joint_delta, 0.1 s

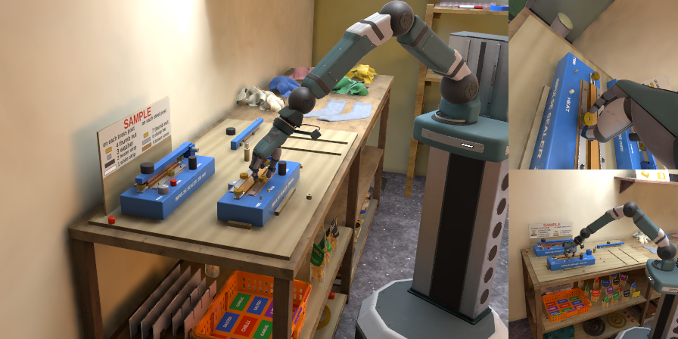R joints 19 44 88 9 -20, 692 -214 95, -2 -22 -98, 100 -5 -1, 17, tips 15 24 125, 15 70 125, 6 43 74. Torso joints 642. Base. Camera 1691 869 701, -62 -69 -37, -75 66 1

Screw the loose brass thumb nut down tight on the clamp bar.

R500500501498501498t500503499i500498500m500500499 B500500500
